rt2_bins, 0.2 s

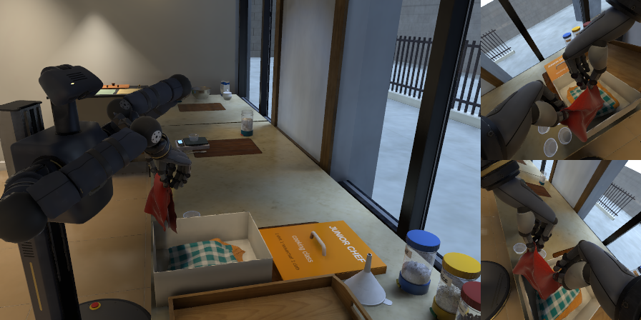R 414 -124 279, -16 14 -98, 48 88 5, 0, tips 16 36 125, 22 49 125, 4 47 126, -13 47 122, -28 49 109. L 363 -59 271, 10 -24 -97, -97 -24 -4, 0, tips 16 -38 125, 20 -52 126, 4 -49 125, -13 -47 121, -28 -49 110. Base. Camera 733 -1043 707, -12 93 -35, 99 13 1

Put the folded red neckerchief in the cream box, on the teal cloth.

0 128 128 128 128 128 128 255 128 128 128 128 128 128 128 128 128 128 128 128 128 128 128 128 128 128 128 128 128 255 128 128 128 128 128 128 128 128 128 128 128 128 128 128 128 128 128 106
